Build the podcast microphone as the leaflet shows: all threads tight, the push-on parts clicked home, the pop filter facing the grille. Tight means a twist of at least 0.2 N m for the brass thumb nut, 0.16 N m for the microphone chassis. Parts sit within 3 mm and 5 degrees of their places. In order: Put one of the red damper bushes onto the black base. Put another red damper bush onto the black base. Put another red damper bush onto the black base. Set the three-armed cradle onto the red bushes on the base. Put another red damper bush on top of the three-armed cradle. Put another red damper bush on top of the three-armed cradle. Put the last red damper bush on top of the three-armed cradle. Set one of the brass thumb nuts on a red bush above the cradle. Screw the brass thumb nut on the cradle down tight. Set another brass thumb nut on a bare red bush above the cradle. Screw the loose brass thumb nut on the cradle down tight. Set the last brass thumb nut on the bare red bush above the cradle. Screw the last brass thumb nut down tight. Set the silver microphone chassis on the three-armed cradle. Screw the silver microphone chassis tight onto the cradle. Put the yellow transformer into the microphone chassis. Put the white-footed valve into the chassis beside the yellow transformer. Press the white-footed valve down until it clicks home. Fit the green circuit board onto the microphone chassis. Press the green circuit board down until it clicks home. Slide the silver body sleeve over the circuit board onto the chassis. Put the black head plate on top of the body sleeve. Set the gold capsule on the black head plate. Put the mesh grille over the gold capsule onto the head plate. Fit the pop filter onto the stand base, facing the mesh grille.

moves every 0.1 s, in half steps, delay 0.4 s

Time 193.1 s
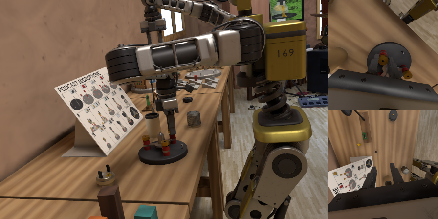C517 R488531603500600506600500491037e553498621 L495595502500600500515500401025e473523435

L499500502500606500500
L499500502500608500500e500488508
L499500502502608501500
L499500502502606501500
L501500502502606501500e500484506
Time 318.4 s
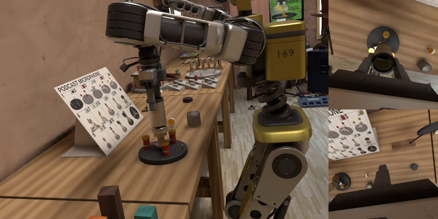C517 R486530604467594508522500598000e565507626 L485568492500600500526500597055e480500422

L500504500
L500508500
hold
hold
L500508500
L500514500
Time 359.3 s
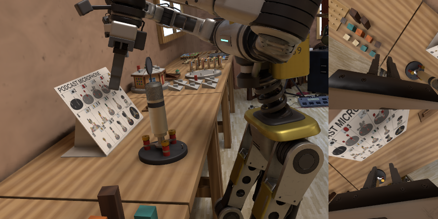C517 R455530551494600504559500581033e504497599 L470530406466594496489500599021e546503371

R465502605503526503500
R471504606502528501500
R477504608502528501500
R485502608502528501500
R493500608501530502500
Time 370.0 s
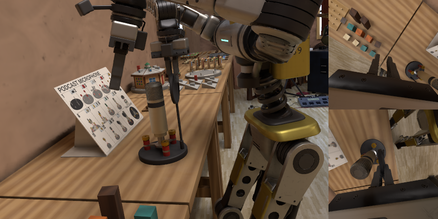C517 R502548487500600500597500474007e493480557 L470530406466594496489500599021e546503371

R500502500502500499512
hold
hold
hold
R500496500
R498474499e510486503
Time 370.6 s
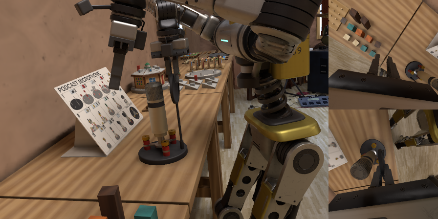C517 R502548487500600501597500474019e493481557 L470530406466594496489500599021e546503371

R498450501e516478509
R496434507e518476516
R491430518
R472444546
R455462575500500500531
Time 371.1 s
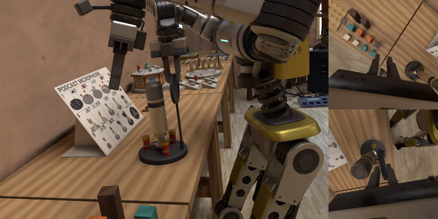C517 R502546487500600502597500474019e494479557 L470530406466594496489500599021e546503371

R447480591
R445492595
R445496595
R446494593e522526573
R451494584e524522561
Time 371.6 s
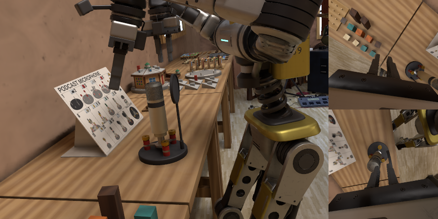C517 R496531497500600501597500474034e498477568 L470530406466594496489500599021e546503371

R460496567e518520545
R477498537e510512524
hold
R500500500
hold
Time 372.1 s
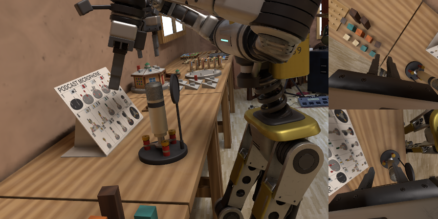C517 R482529521501600501597500474050e503484589 L470530406466594496489500599021e546503371

hold
hold
hold
hold
hold
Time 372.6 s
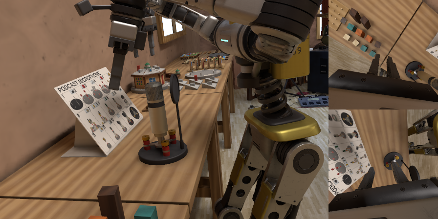C517 R479528526500600501597500474050e504486592 L470530406466594496489500599021e546503371

hold
hold
hold
hold
hold
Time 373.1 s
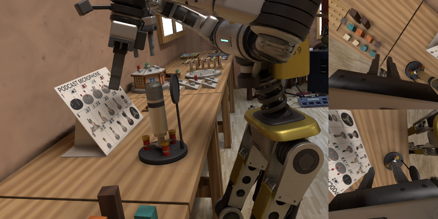C517 R479528526500600501597500474050e504486592 L470530406466594496489500599021e546503371

done
